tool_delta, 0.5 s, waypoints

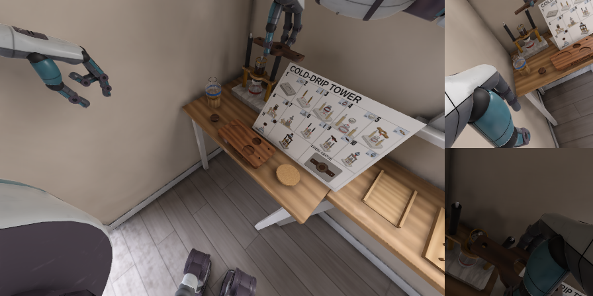R 188 233 580, -1 100 -1, 76 2 65, 75, tips 21 10 153, 30 105 154, 6 106 154. L -355 261 347, 0 100 0, -66 0 -75, 22, tips 21 -29 154, 22 -87 155, 9 -55 93. Base. Camera 554, 0 83 55, 100 0 0

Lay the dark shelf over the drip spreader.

R601575486499501500486t501528497i499481498m500490499 L500500500500500500499t501500500i501500500m500500500 B500500500
